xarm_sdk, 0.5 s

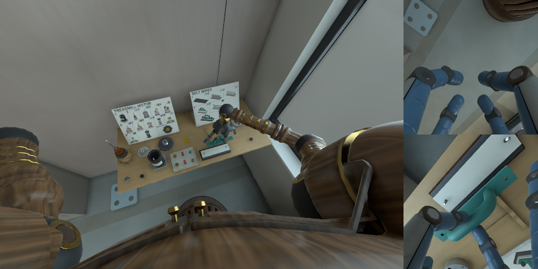R 574 -241 950, 0 -1 -100, 99 13 0, 15, tips 0 -18 178, 122 0 175, 0 16 178, -116 0 177. L -7 594 1174, 0 0 -100, 0 -100 0, 40, tips 0 30 179, 30 0 179, 0 -29 179, -30 0 179. Base. Head -10 58. Camera 103 -11 1799, 52 -10 -85, -18 -98 0
right.set_servo_cartesian([574.2, -240.7, 949.9, -179.9, 0.4, 97.3])
right.set_gripper_position(63)
right.move_thumb(0.0, -18.1, 177.8)
right.move_index(121.9, 0.1, 175.4)
right.move_middle(0.0, 16.1, 177.9)
right.move_ring(-116.5, 0.0, 176.9)
left.set_servo_cartesian([-7.4, 593.7, 1174.2, 179.9, -0.1, -0.2])
left.set_gripper_position(172)
left.move_thumb(0.0, 29.8, 179.1)
left.move_index(29.6, 0.0, 178.7)
left.move_middle(0.0, -29.3, 178.7)
left.move_ring(-29.6, 0.1, 178.6)
base.move(0.0, 0.0, 0.0)
head.move(-10.4, 58.0)

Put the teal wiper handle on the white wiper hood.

right.set_servo_cartesian([542.2, -168.1, 948.8, -180.0, 0.0, 97.3])
right.set_gripper_position(1)
right.move_thumb(0.0, -5.6, 170.5)
right.move_index(128.0, 0.1, 171.1)
right.move_middle(0.0, -3.3, 166.5)
right.move_ring(-117.1, 0.0, 176.4)
left.set_servo_cartesian([-7.5, 594.3, 1173.8, 179.8, -0.1, -0.2])
left.set_gripper_position(174)
left.move_thumb(0.0, 29.9, 179.3)
left.move_index(29.9, 0.0, 178.8)
left.move_middle(0.0, -29.7, 178.9)
left.move_ring(-29.9, 0.0, 178.8)
